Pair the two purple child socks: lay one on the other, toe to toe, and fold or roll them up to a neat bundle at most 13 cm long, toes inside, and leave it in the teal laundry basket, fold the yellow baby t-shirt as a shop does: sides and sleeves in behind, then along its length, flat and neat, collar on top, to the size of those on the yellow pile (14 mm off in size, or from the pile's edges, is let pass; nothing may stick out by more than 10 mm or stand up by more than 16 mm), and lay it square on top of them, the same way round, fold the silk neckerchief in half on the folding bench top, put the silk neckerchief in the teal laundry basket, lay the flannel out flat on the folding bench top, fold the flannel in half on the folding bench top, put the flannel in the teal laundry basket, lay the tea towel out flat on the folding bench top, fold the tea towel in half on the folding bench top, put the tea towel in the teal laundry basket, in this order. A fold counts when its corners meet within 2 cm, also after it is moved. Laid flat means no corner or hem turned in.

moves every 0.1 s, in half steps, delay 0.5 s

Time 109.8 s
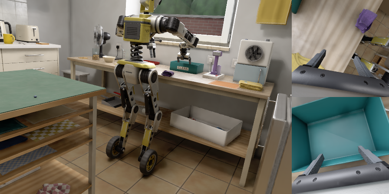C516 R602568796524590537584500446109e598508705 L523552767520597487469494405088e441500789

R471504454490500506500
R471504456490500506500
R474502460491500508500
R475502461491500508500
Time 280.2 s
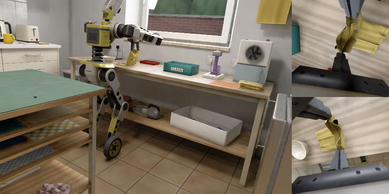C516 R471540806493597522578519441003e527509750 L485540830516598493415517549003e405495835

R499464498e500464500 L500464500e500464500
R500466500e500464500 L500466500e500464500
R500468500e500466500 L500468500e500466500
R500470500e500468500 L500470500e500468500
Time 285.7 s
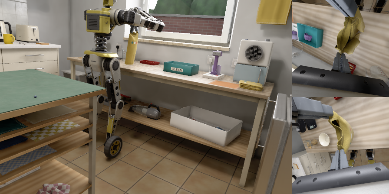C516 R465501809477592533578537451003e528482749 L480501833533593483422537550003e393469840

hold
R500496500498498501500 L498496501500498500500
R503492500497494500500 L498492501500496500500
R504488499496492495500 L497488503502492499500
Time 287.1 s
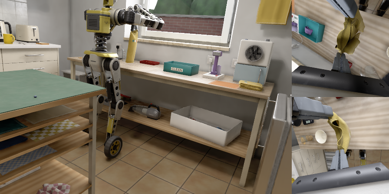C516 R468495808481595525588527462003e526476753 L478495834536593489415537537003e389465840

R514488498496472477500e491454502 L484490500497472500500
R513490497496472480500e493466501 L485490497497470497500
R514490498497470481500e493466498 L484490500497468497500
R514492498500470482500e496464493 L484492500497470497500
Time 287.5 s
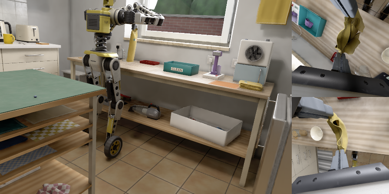C516 R470492807491598520597514478003e526465753 L476492835538592495410538519003e386463841

R513492500501470483500e498474494 L485492497497470497500
R513494500503470485500e500486494 L485494495499470496500
R513494500504470483500 L484496493499468496500
R513494500506470482500 L482494491499468496500
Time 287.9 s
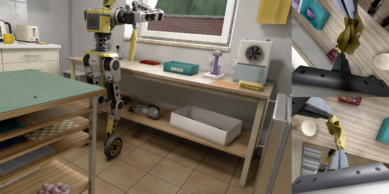C516 R473490806501599516600500496003e524457753 L473490835540592501408540501003e382462841

R513496500506470482500 L481494490499468496500
R513496502506472482500 L481496490499470496500
R511496504506472482500 L484498490500470494500
R508496504506472482500 L487498490499472496500
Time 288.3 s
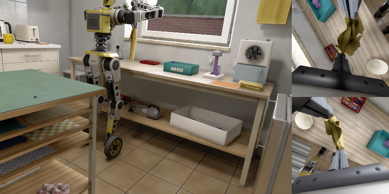C516 R475489806509598519597487518003e524453751 L469489834542590509412543480003e378460841

R508498504505474485500 L488496489499472496500
R510498505505474488500 L490498488499472496500
R508498506505474490500 L490498488500474497500
R508498506505474490500 L490498488499474498500
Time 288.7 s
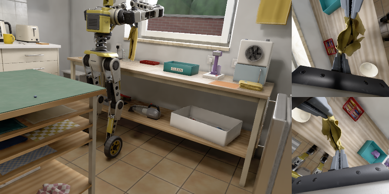C516 R478488807518595526589473538003e525452750 L465488832542589519420546460003e376459841

R508498506508474491500 L490498488499472498500
R508498506509474492500 L488500489502472499500
R505500506508476494500 L490500488502476499500
R505500506506478495500 L491500489502478499500e512484495
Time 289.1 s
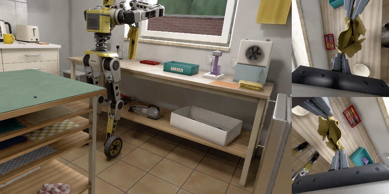C516 R480487808522592534576462553003e526452748 L463487830540588527432548444003e376457841

R505500506506482495500 L494500492502482499500e509484495
R505500503505488496500 L495500494502488499500
R503500503503492497500 L497500497500492500500
L499498498
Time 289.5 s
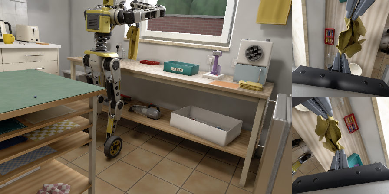C516 R482487809519588544560454565003e529454745 L460487827534587536447549431003e379455840

hold
L500500500
hold
hold
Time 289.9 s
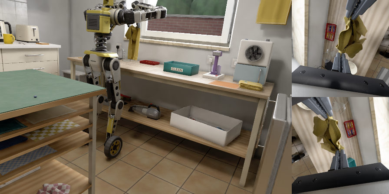C516 R483487810517586548552451569003e531455742 L459487825531586540454550427003e380452839

hold
hold
hold
hold
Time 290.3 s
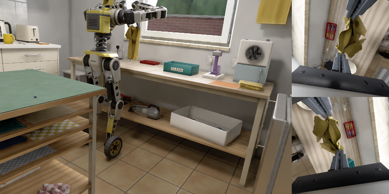C516 R483487810517586549552450570003e531455742 L459487825531586540454550426003e381452839

hold
hold
hold
hold
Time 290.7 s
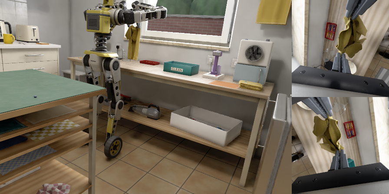C516 R483487810517586549552450570003e531455742 L459487825531586540454550426003e381452839

B497500500
B487500500
B472500500
B458500500
B451500500
B451500501
B460500501
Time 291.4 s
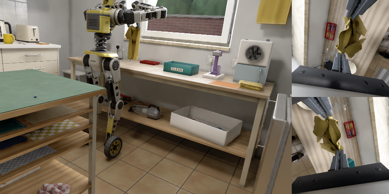C516 R482487809517586548552450570003e530455740 L458487824531587539454550426003e379452838

B475500500
hold
hold
hold
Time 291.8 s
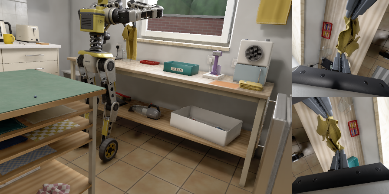C516 R471487792517586549552450570003e519455724 L447487807531586540455550426003e369452821

hold
hold
hold
hold
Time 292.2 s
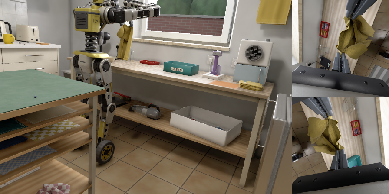C516 R468487787517586549552450570003e515455719 L444487802531586540455550426003e365452816

hold
hold
hold
hold
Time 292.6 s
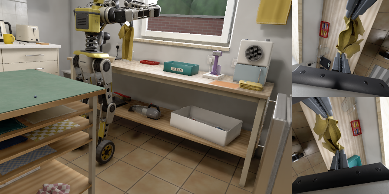C516 R468487787517586549552450570003e516455719 L444487802531586540455550426003e365452816

hold
hold
hold
R504500502498494501500 L502500496497496503500
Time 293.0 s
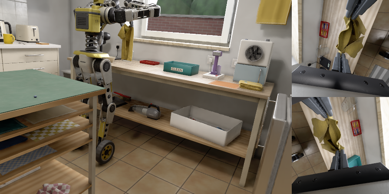C516 R468487787517586549552450570003e516455719 L444487802531586540455550426003e365452816

R510502502497488503500 L505502493493490504500
R515502503495484504500 L508502488488484505500
R518504503495482504500 L511504485487480506500
R521504503495478504500 L513504481485478507500
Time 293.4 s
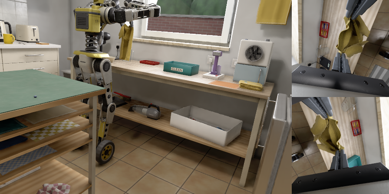C516 R468487787517586549552450570003e516455719 L444487802531586540455550426003e365452816

R522504505494474505500 L514504480484476509500
R524504503494472505500 L516504479482474507500e535482486
R525506502495472504500 L517506477482472507500e533474483
R525506502494472502500 L519504476484472506500e535482483
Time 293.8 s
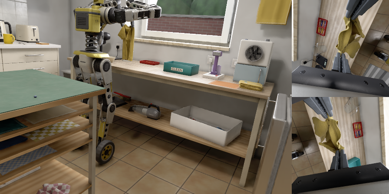C516 R471487788510587548545453576003e518457716 L445487800524590536461543418003e371452815

R527506501493472501500 L521504475484472506500e538494486
R527506501493472501500 L520506478484472506500
R526506499493472498500 L522508476485474504500
R524506498493472498500 L522508473487474503500
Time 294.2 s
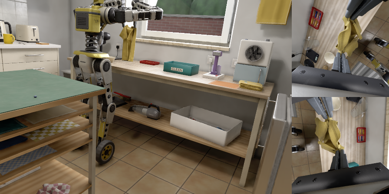C516 R476488788497589545530458586003e521461711 L449488795512595528476530408003e379448812

R523504496493474498500 L524506472486474502500
R526506496492474496500 L528506471483472499500
R527508495492472496500 L531506468482472497500
R527508495493470498500 L532508467480472496500
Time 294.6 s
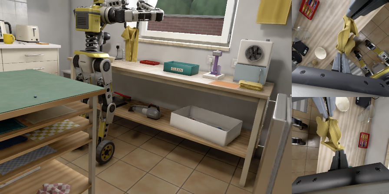C516 R481490788488592538512463592003e522464709 L453490790503598518494518402003e387448809

R529508494493470498500 L534508466480472496500
R528508492493470498500 L536508465480472496500
R526508494493472498500 L537508463480472496500
R525508492493472498500 L537508466480472496500e518510490
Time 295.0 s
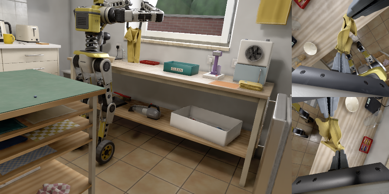C516 R487491787483594530492468595003e522465709 L459491784500600507515506401003e393450807

R525510492496472498500 L535508467482474494500e516508491
R522508492497474500500 L534508472485474495500
R521508490497476500500 L532508473488476495500
R519508492497476497500 L531508474490476495500
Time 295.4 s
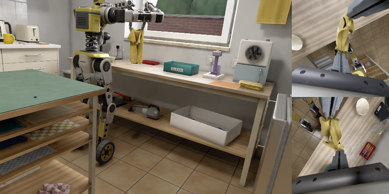C516 R494493786478595520469474591003e522466709 L468493775504599491538490408003e399453804

R518508493497474497500 L532508473493476495500e518514490
R516508491496474495500 L533508474493476495500
R516508491496474495500 L535508476493474495500
R516508491496474495500 L535508476493474495500
